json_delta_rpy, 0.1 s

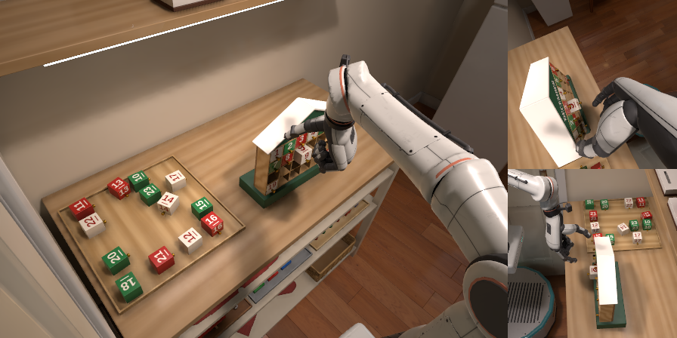R 544 -191 264, 67 18 -72, -48 -64 -60, 65, tips 21 8 177, 21 125 178, 9 62 105, -14 57 93, -30 56 84. Base. Camera 89 345 852, 55 -44 -71, -58 -81 6

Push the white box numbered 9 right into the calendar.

{"arm": {"position": {"x": 11.2, "y": -0.6, "z": -4.3}, "rotation": {"roll": 0.4, "pitch": -0.2, "yaw": -0.3}}}
